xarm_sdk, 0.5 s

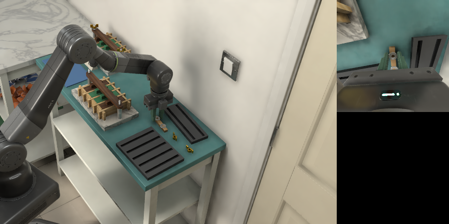R 623 -227 22, 0 0 -100, 92 -39 0, 24. Base. Camera -471 -981 1234, 63 40 -66, 59 -80 7
arm.set_servo_cartesian([622.6, -226.9, 21.7, -180.0, -0.1, 67.3])
arm.set_gripper_position(188)
base.move(0.0, 0.0, 0.0)

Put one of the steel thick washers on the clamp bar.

arm.set_servo_cartesian([620.6, -214.8, 44.3, -179.9, -0.2, 67.2])
arm.set_gripper_position(140)
base.move(0.1, 0.1, 0.0)
